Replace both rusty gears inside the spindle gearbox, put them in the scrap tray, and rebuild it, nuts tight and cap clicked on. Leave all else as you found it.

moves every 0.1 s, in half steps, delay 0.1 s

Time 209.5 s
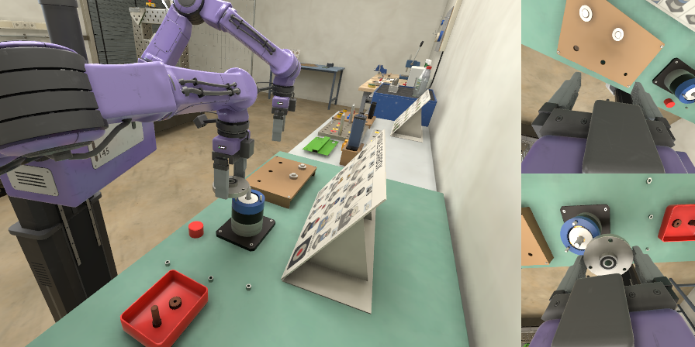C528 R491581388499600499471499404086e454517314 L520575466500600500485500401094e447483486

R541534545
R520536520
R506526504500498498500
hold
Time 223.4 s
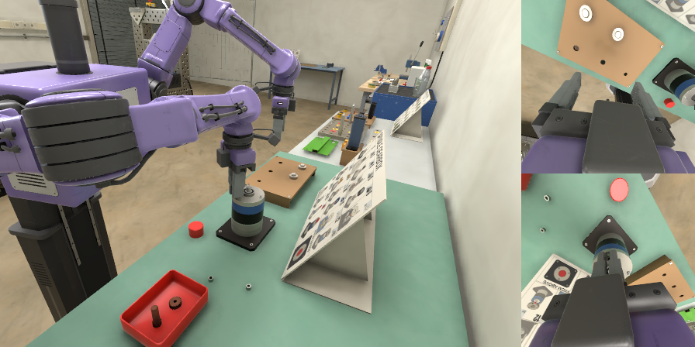C528 R492590393500600500459500591009e459527316 L520575466500600500485500401094e447483486

R500502500500646500500
R500502500500646500500
R500502500500644500500
R500502500500644500500
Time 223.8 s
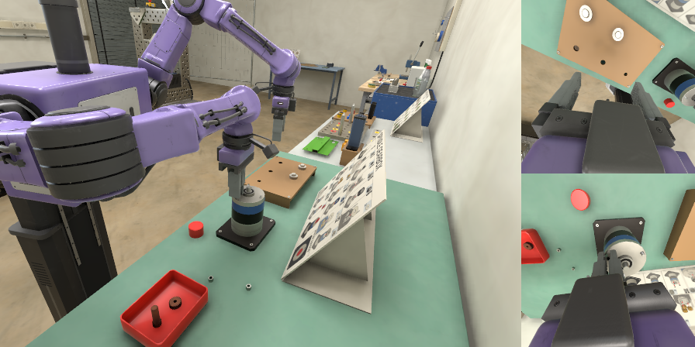C528 R492590393500600500543500590009e459531315 L520575466500600500485500401094e447483486

R500502500500644500500
R500504500500646500500
R500504500500646502500
R500502500500646502500e504536500
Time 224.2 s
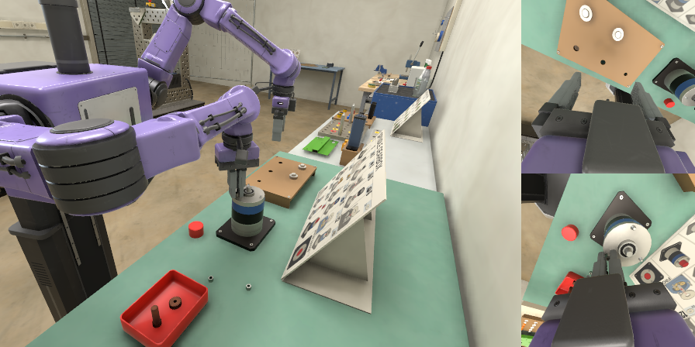C528 R492590393501600500596499527009e460535315 L520575466500600500485500401094e447483486

R500502500500636500500
R500502500500596500500
R502502500502552500500
hold
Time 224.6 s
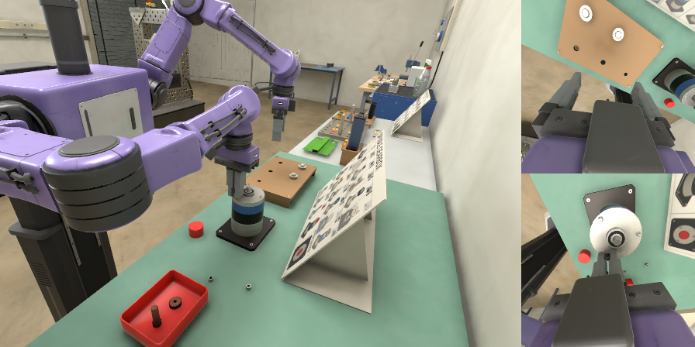C528 R492590393500600499587500451009e461540315 L520575466500600500485500401094e447484486

hold
hold
hold
R502502500500498500510
R502502500500498500506
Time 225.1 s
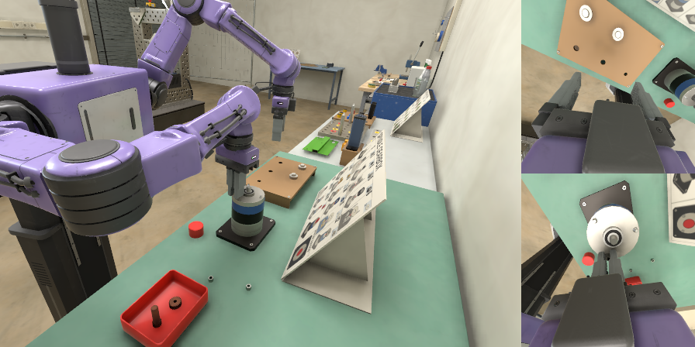C528 R492590393500600500583500444009e461541315 L519575466500600500485500401094e447484486

hold
hold
R498496500
R498492500
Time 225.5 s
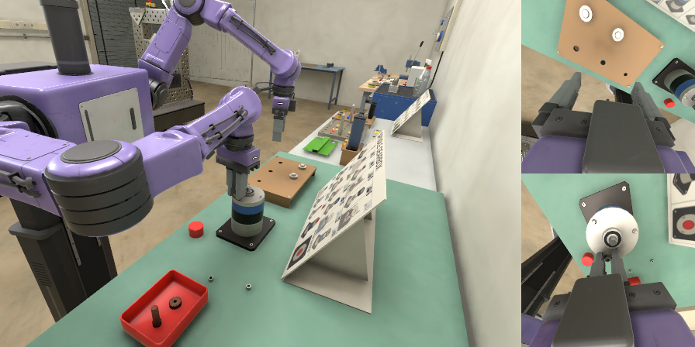C528 R492591393500600500583500445015e461541315 L520575466500600500485500401094e447484486

R500490500500476500500
R500492500500432500500
R500496500500392500500
R500498500500370500500
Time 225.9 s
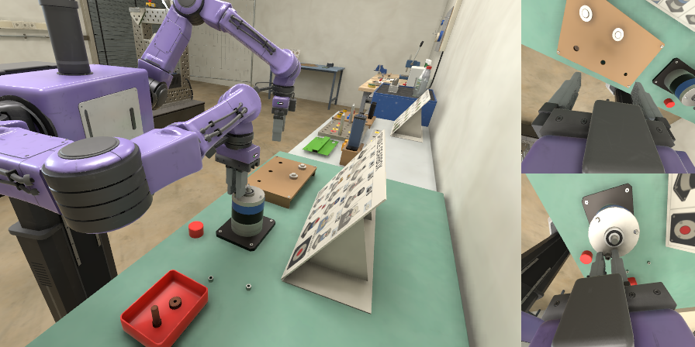C528 R492589393500600500590500457015e460539315 L520575466500600500485500401094e447484486

R500500500500364500500
R500498500500362498500
R500500500500360498500
R500500500500360500500
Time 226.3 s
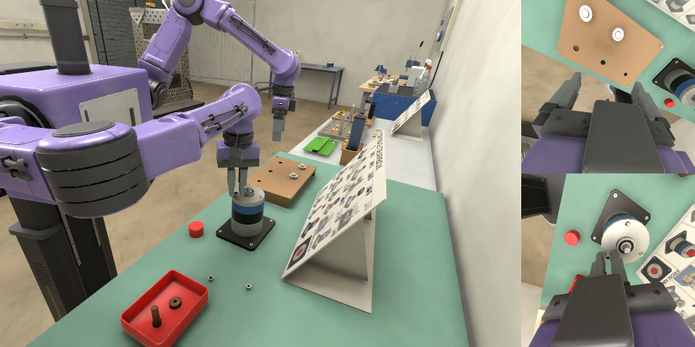C528 R492589393500600500595500533015e460535315 L520575466500600500485500401094e447484486

R498500500500360500500
R500500500500362500500
R500498500500362500500
R500500500500362500500
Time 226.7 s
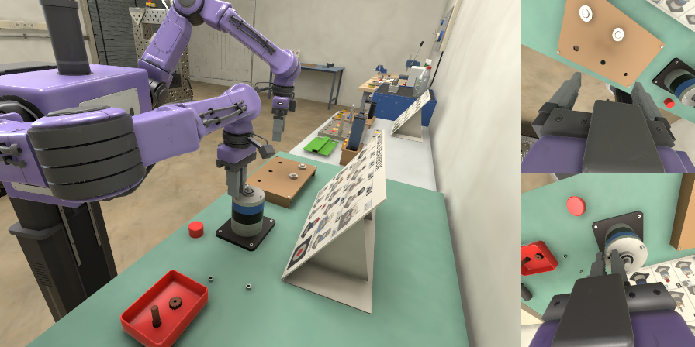C528 R492589393500600500540500592015e459530316 L520575466500600500485500401094e447484486

R500498500500360500500
R500500500500360500500
R500498500500360500500
R500500500500362500500
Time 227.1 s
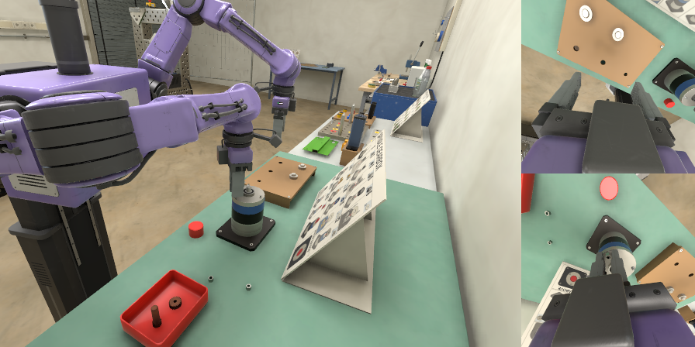C528 R492589393500600500460500592015e459527316 L520575466500600500485500401094e447484486

R500500500500362500500
R500500500500362500500
R498500500500360500500
R500498500500360500500
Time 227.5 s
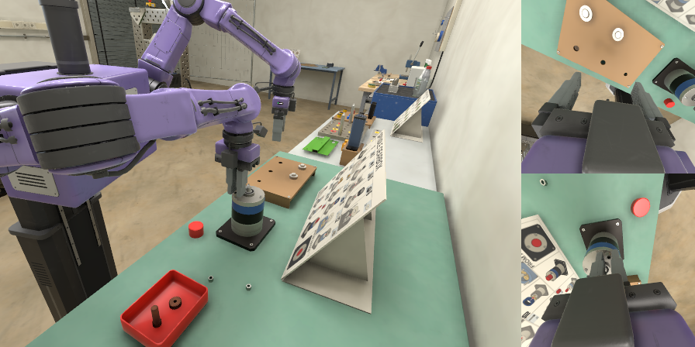C528 R492589393500600500406500533015e458524317 L520575466500600500485500401094e447484486

R498502500500382500500
R500506500500418500500
R500508500500456500500
hold
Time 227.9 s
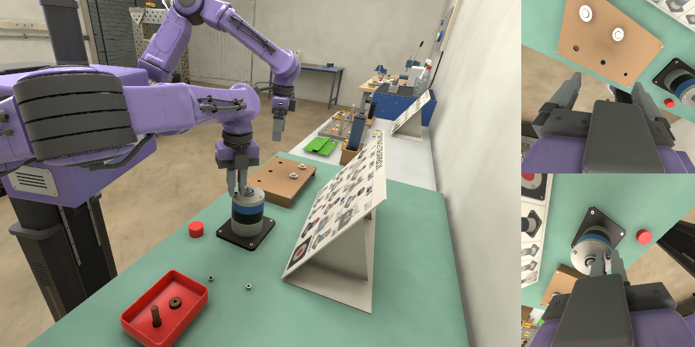C528 R492590393501600500407500463015e457522317 L520575466500600500485500401094e447484486

R500504500500494502485
hold
R500500500
hold
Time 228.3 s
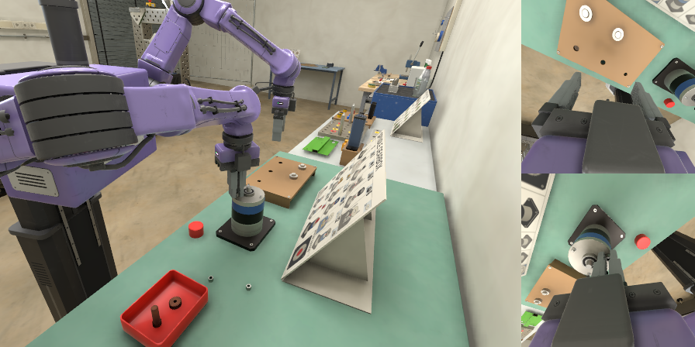C528 R492590393500600500410500456009e458522317 L520575466500600500485500401094e447484486

R500500500500526500500
R500500500500570500500e504514494
R500500500500610500500
R500500500500632500500
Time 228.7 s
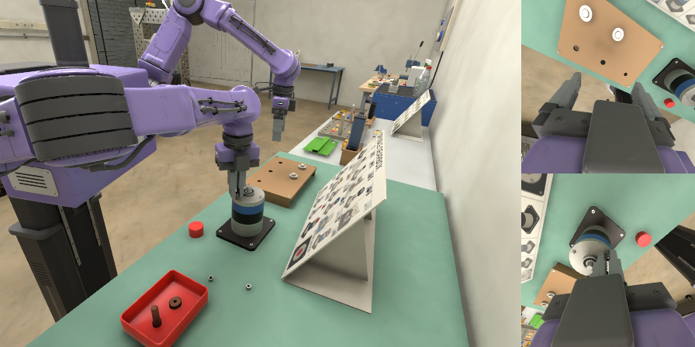C528 R492590393500600500405500469009e458523317 L520575466500600500485500401094e447484486

R500500500500640500500
R502500500500642500500
R502500500500642500500
R502500500500640500500
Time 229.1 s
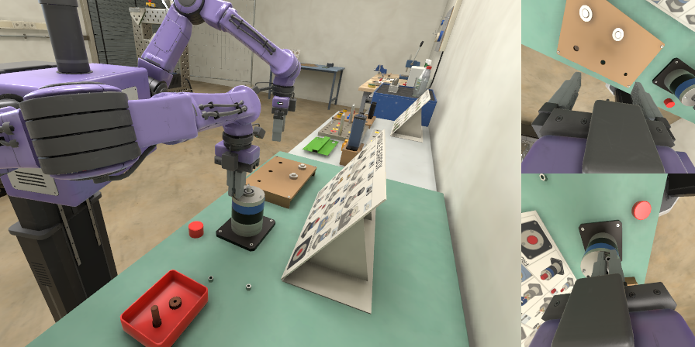C528 R492590393500600500411500546009e459526316 L520575466500600500485500401094e447483486

R502500500500640498500
R502500500500642498500
R502500500500642500500
R502500500500642500500
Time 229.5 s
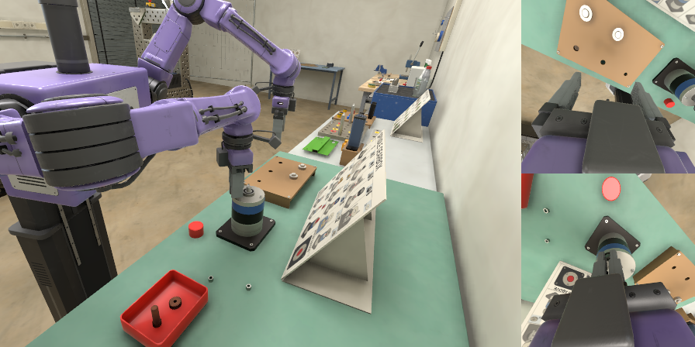C528 R492590393500600500475500597009e459528316 L520575466500600500485500401094e447483486

R502500500500642500500
R502500500500642500500
R502500500500642500500e504528498
R502500500500642500500
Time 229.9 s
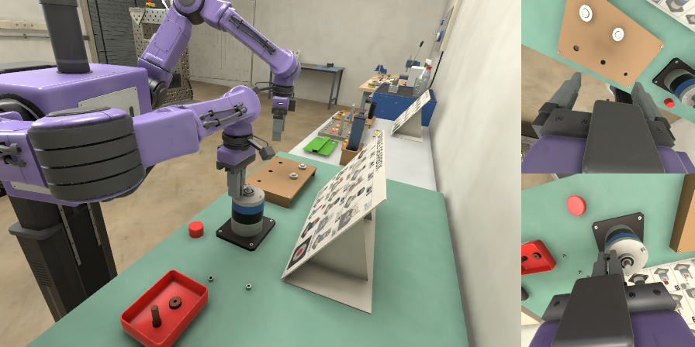C528 R492590393500600500555500583009e460531315 L520575466500600500485500401094e447483486

R502500500500642500500
R502500500500642500500
R502500500500640500500
R502500500500640500500
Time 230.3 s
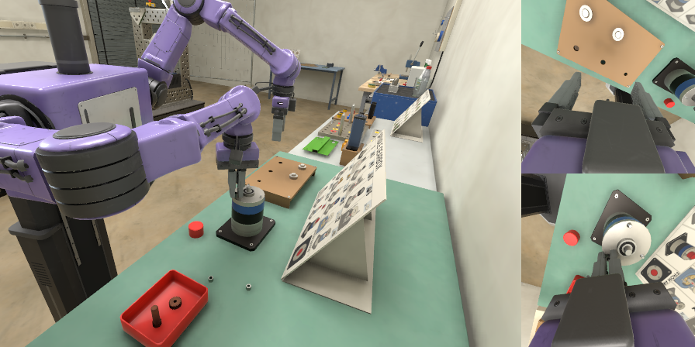C528 R492590393500600500599500514009e460536315 L520575466500600500485500401094e447483486

R500500500500616500500
R500500500500572500500
hold
hold
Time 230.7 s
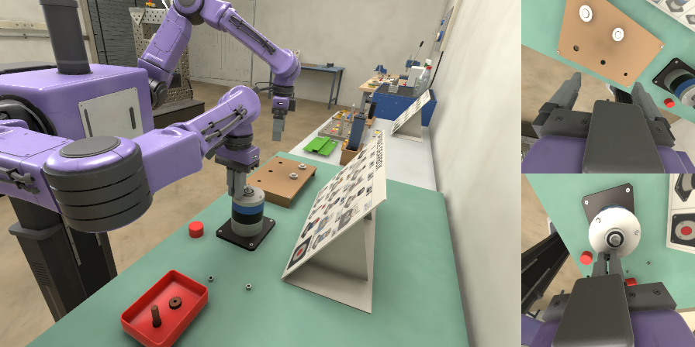C528 R492590393500600500585500448009e461540315 L520575466500600500485500401094e447483486

R500500500500502500500
hold
hold
R500500500500500500510
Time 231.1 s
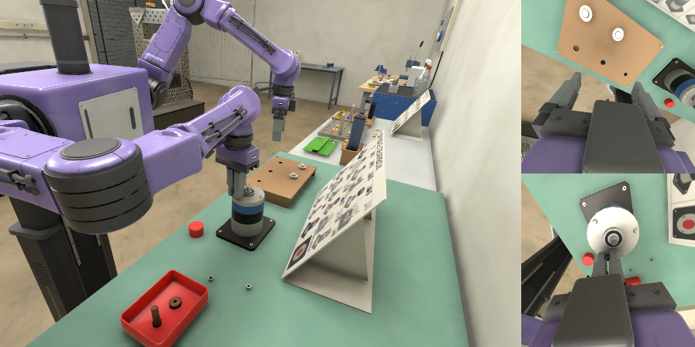C528 R492590393500600500583500444009e461540315 L520575466500600500485500401094e447483486

R500500500500500500506
hold
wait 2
R500494500
R500490498500492500500
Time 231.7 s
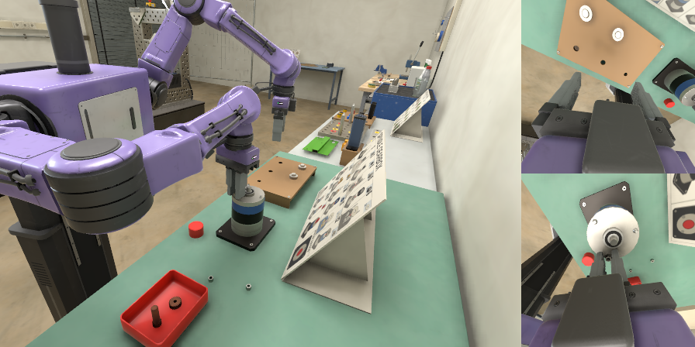C528 R492590393500600500583500444015e461540315 L520575466500600500485500401094e447483486

R500490500500454500500
R500496500500410500500
R500498500500378500500
R500500500500366500500
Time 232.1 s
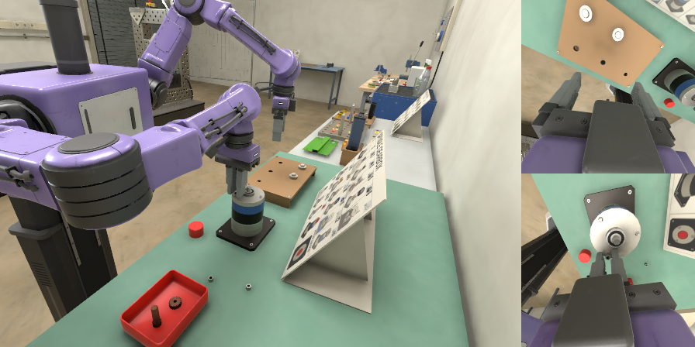C528 R492589393500600500593500464015e460538315 L520575466500600500485500401094e447483486

R500498500500362500500
R500500500500360500500
R500498500500360500500
R500500498500362500500
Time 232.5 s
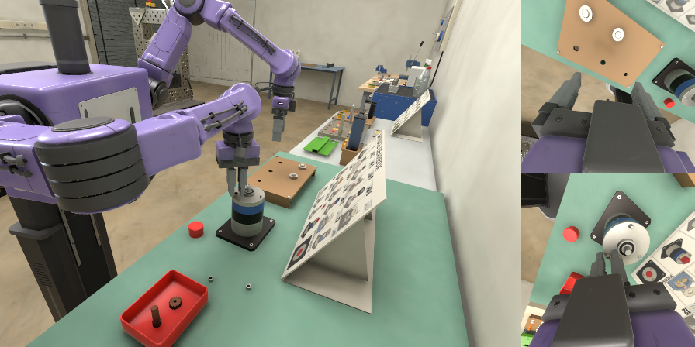C528 R492589393500600500591500542015e460533315 L520575466500600500485500401094e447483486

R500500498500362500500
R498500500500362500500
R500500500500360500500
R500498500500360500500
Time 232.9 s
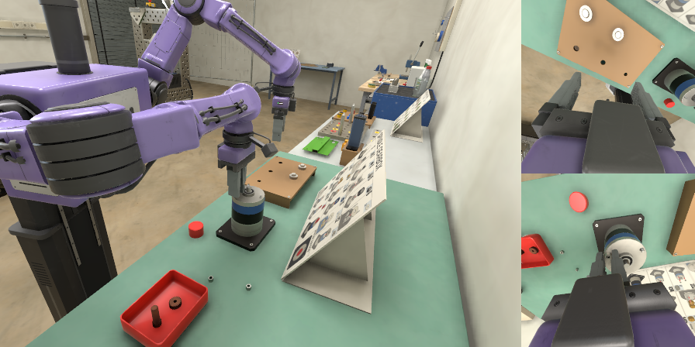C528 R492589393500600500531500595015e459529316 L520575466500600500485500401094e447483486

R500500500500360500500
R500500500500362500500e498492500
R500500500500362500500
R500500500500362500500
